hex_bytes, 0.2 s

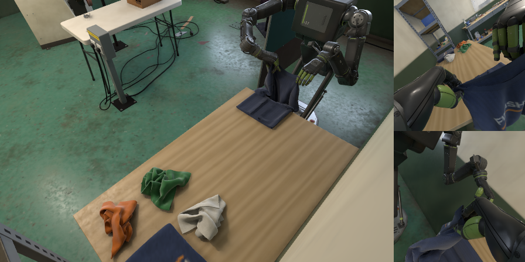R 407 857 1205, 33 94 -8, 91 -34 -24, 0, tips 14 40 124, 21 51 126, 4 47 126, -12 47 122, -28 88 110. L 527 857 1079, -33 94 -12, 69 33 64, 0, tips 17 -48 121, 21 -59 125, 4 -55 125, -13 -51 122, -27 -53 109. Base. Camera 1849, -3 76 65, 100 5 0

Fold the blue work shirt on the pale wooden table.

7D27B384E8427B68C1FFF8008008008008008008008008008008008008008008007EF7DF86B7D78007FCFFF800800800800800800800800800800800800800800800800800800
